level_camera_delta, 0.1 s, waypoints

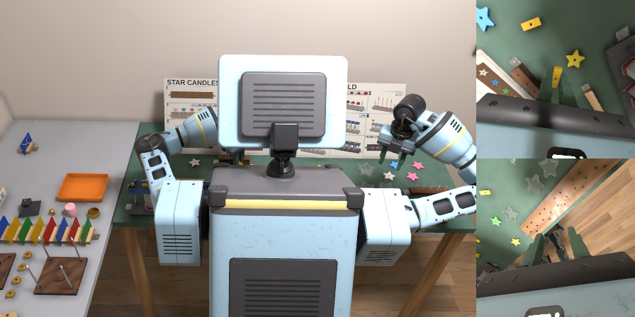R 492 913 960, 0 100 0, 86 0 -52, 44. L 16 1073 1127, 1 100 1, -73 1 -68, 12. Base. Camera 1164, 1 68 73, 100 -1 0

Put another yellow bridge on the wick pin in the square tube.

R500500500500500501501 L475492485499489500488 B500500500
